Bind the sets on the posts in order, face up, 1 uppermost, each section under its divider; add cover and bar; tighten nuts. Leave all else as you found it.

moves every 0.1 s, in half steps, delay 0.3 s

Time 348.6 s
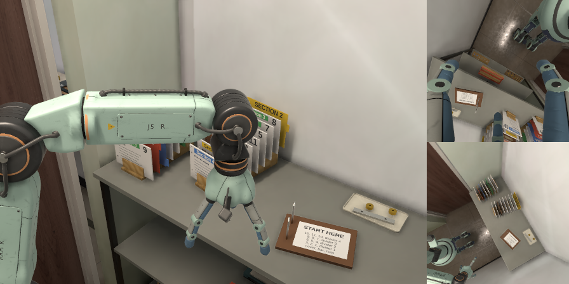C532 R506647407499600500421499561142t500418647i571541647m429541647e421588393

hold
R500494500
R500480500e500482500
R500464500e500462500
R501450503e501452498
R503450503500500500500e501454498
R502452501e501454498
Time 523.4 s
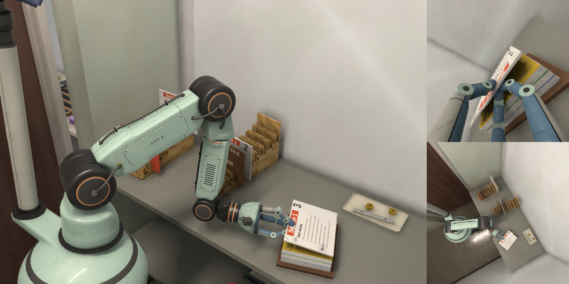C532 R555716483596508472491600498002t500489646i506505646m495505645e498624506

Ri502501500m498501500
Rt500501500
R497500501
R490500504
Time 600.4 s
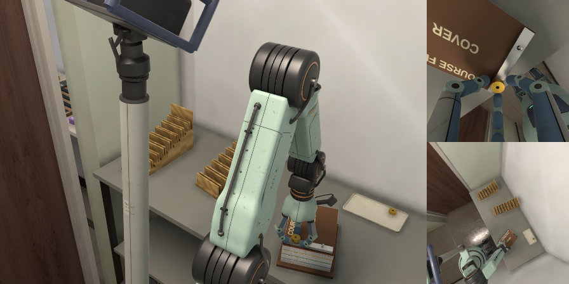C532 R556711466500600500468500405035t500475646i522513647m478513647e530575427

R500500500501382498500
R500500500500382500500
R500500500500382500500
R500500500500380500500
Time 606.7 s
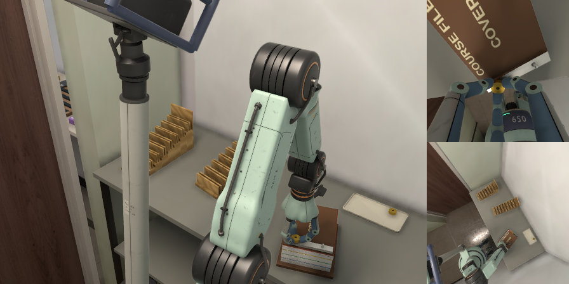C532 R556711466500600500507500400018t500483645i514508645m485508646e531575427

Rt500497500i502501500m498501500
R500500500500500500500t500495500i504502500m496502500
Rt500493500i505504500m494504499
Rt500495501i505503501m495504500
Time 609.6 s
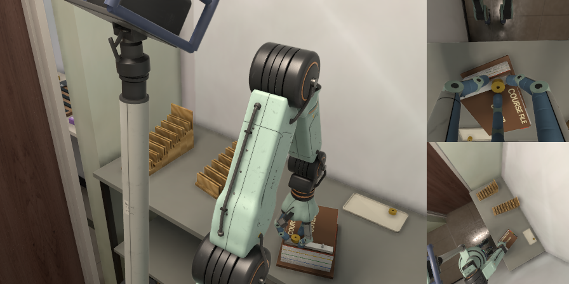C532 R556711466500600500455500589036t500474646i522513646m477513646e530575427

R500500500501382498500
R500500500498382499500t500501500m501500500
R500500500498380499500t500508497i491495496m510494496
R500500500500390500500t500504500i497498500m504498500
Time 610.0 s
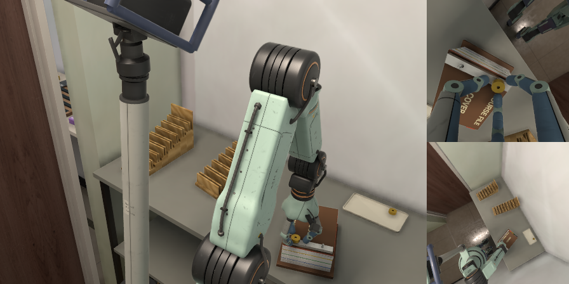C532 R556711466500600500400500510036t500474646i522513646m477513646e530575427

R500500500500432500500t500503501i498499501m503498501
R500500500500476500500t500501502i500500502m501500502
Rt500504501i498499501m503498501
Rt500502499i499499499m502499499
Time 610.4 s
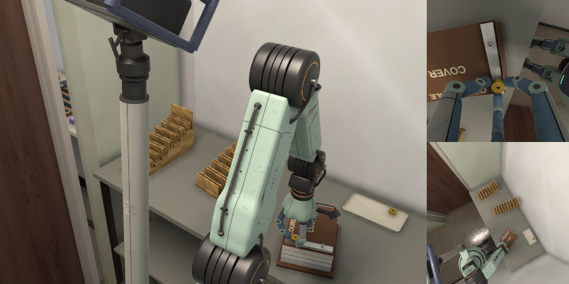C532 R556711466500600500426500433026t500479646i518510645m482510645e530575427

Rt500511494i487492493m514492492
Rt500513493i484491491m517490490
Rt500513494i483491491m518490490
Rt500517491i478487486m523487485
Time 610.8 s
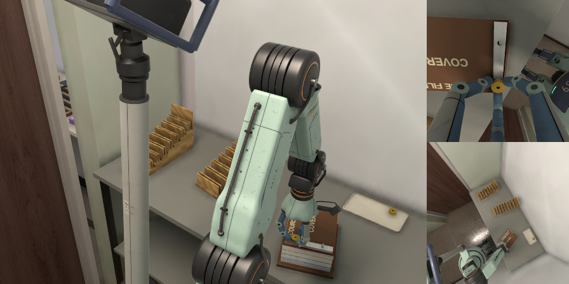C532 R556711466500600500429500430023t500481647i517510646m483510647e530575427

Rm524487485
hold
R500498500500508500500m523489486
R502498501500550500500t500516492
R503498499500594500500
R501498498500614500500t500517491i477487485m523488485
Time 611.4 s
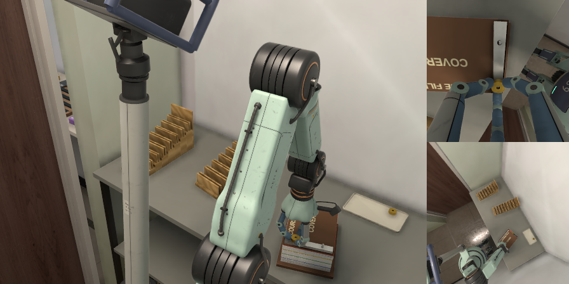C532 R556711466500600500429500430018t500484645i515509645m485507645e531575427

R500498500500620500500t500519489i474486482m526486482
R500498500500620500500t500521488i472485480m528484480
R500498500500618500500t500522487i470484478m529484478
R500498500500618500500m528484479
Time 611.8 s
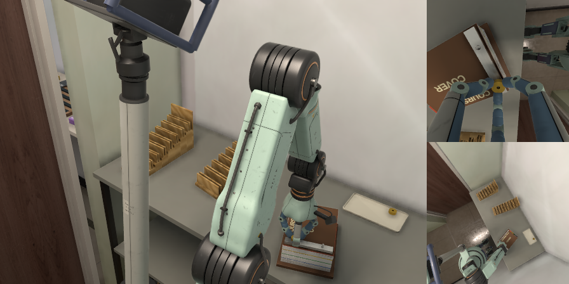C532 R556711466500600500402500481018t500484645i516508645m485508645e531575427

R500498500502618501500i471485479m528485479
R500498500502618501500
R500498500500618500500
R500498500500620500500
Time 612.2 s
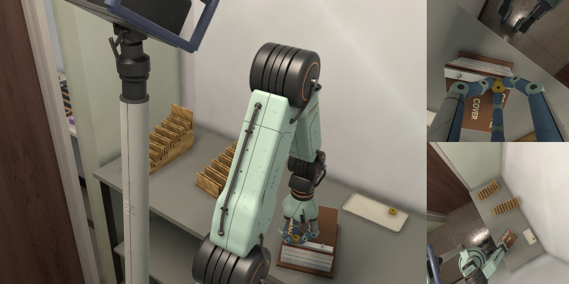C532 R556711466500600500432500574017t500484645i516508645m486508645e531575427

R499498502500618500500
R499498502502618501500m527486480
R499498502502620501500
R499498502500618500500
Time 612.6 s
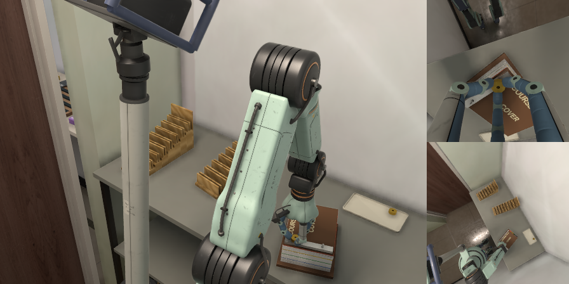C532 R556711466500600500505500600017t500484645i516508645m486508645e531575427

R499498502500618500500
R501498503502618501500
R501498503502620501500
R501498503500618500500
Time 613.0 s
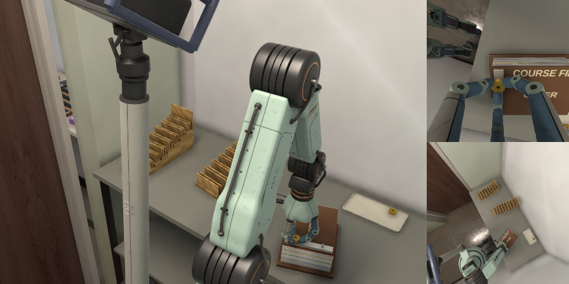C532 R556711466500600500581500559017t500484645i515508645m486508645e531575427

R501498503500618500500
R501498503500620500500
R504498502500618500500
R504498502500618500500
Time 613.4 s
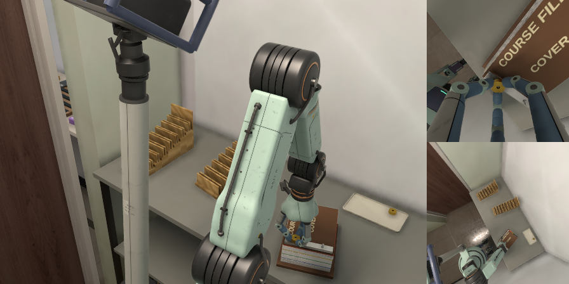C532 R556711466500600500596500474017t500484645i515508645m486508645e531575427

R502498501501618498500
R502498501501618498500
R502498501502610501500t500516491i477488485m522489486
R502498501500568500500t500506497i492496496m508496496
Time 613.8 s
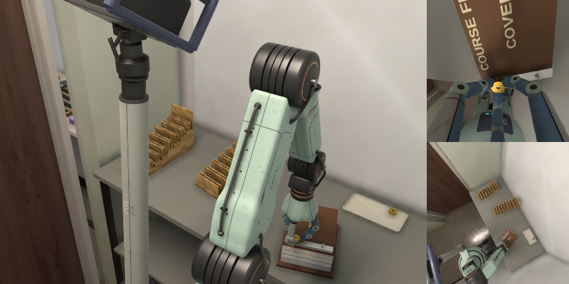C532 R556711466499600500539500408017t500484645i515508645m486508645e531575428

R503498499500524500500t500499500i501500500m499500500
Rt500497500i502501500m498501500
Rt500495500i504502500m497502500
Rt500493501i505503501m495503500
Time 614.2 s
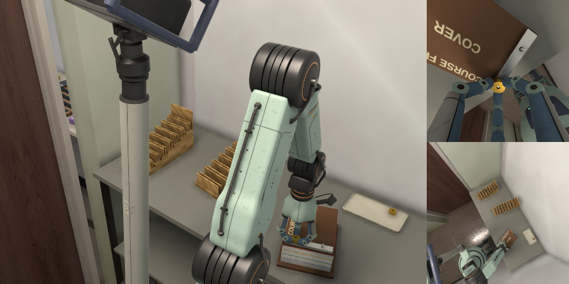C532 R556711466500600500466500406019t500483645i516509645m485509646e531575427

Rm494504500
Ri503502501m496502501
hold
hold
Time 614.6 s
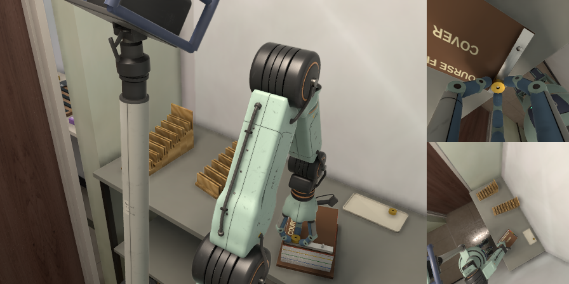C532 R556711466500600500465500406028t500478646i519511646m481511646e531575427

R500500500500450500500
R500500500500400500500
R500500500500382500500
R500500500500382500500
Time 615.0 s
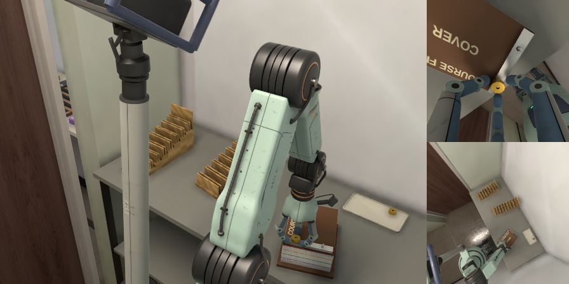C532 R556711466500600500479500402036t500475646i522512646m477513647e531575427

R500500500501382498500
R500500500501380498500
R500500500498382499500
R500500500498382499500
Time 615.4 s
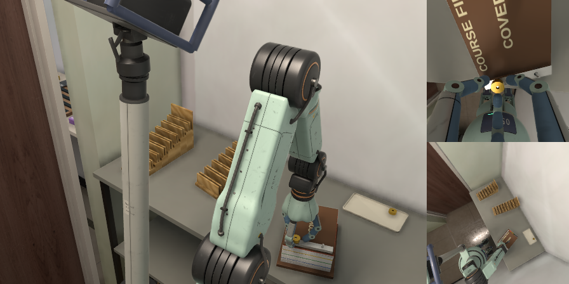C532 R556711466500600500554500416036t500475646i522512646m477513647e531575427

R500500500500382500500
R500500500500384500500
R500500500500382500500
R500500500500380500500
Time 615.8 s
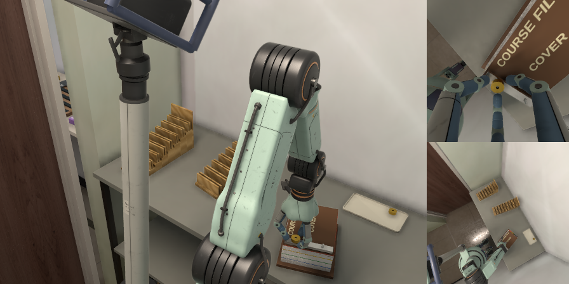C532 R556711466500600500600500491036t500475646i522512646m477513647e530575427

R500500500500382500500
R500500500498382499500
R500500500498382499500
R499500502500380500500
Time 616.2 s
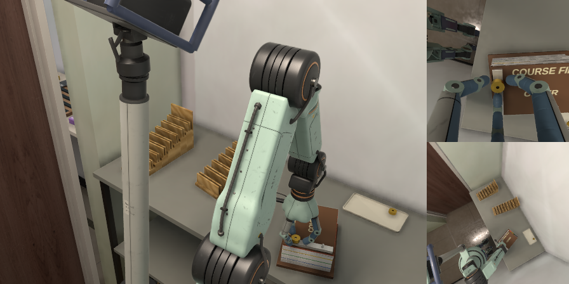C532 R556711466500600500569500572036t500475646i522512646m477513647e531575427

R502500501500380500500
R502500501500382500500
R500500500500382500500
R500500500501382498500
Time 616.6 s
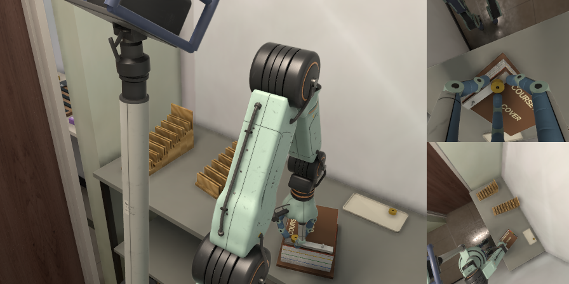C532 R556711466500600500487500599036t500475646i522512646m477513647e531575427

R500500500501380498500
R500500500498382499500
R500500500498382499500
R500500500500382500500m501500499
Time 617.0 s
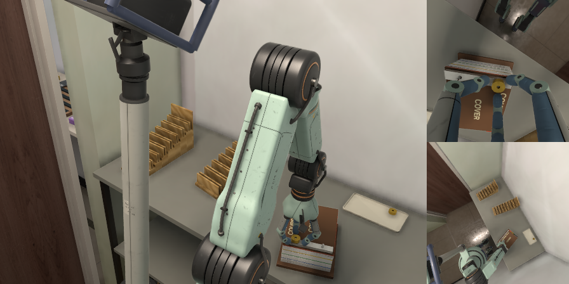C532 R556711466500600500414500552036t500475646i522512646m477513647e531575427

R500500500500382500500t500506498i491495497m510495496
R500500500500392500500t500504500i496498500m505498500
R500500500500432500500t500503501i497498501
R500500500500476500500t500502501i502501501m497502501
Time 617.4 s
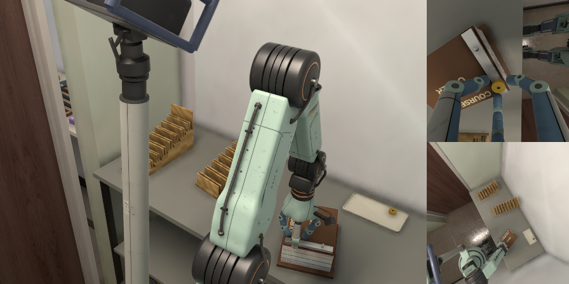C532 R556711466500600500406500465035t500475646i522512646m478513646e531575427

Rt500504500i502501500
Rt500506497i491495496m509495496
Rt500516492i477487487m523486488
Rt500498501i500500501m502499501
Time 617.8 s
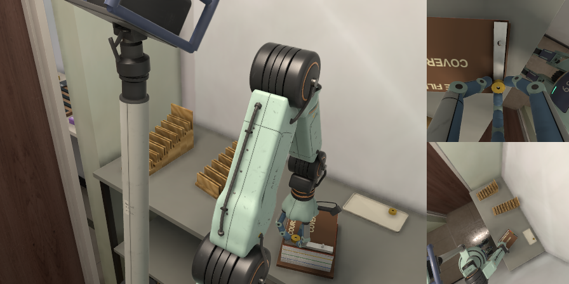C532 R556711466500600500429500430027t500480647i519511647m481511646e531575427

R500498500t500507497i491495495m508495496
Rt500519490i476488485m522487485
Rt500529482i466481472m533481473
Rt500526483i467483474m531482475
